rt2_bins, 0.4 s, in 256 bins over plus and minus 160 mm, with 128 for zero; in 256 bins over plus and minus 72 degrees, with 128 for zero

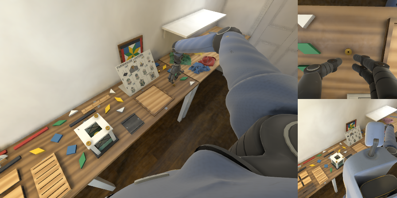R 883 -642 65, 0 0 -100, -30 95 0, 29, tips 0 -27 177, 15 26 178, -15 25 178. Base. Camera 129 -40 902, 58 -26 -77, -40 -91 0

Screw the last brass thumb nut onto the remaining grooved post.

0 115 124 113 128 128 129 206 128 128 128 128 128 128 128 128 128 128 128 128
